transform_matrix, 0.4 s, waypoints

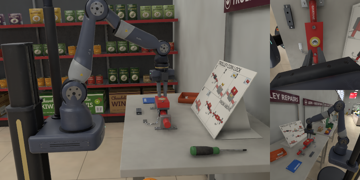R 465 79 127, 0 0 -100, 98 22 0, 19. Base. Camera 317 -1100 432, 1 97 -23, 100 -2 -4
matrix: -0.222 0.975 0.003 0.465 0.975 0.222 -0.001 0.079 -0.002 0.002 -1.000 0.127; gripper: 0.019
base: 0.000 0.000 0.000

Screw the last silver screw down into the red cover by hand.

matrix: -0.885 0.465 0.002 0.465 0.465 0.885 -0.002 0.095 -0.003 0.000 -1.000 0.127
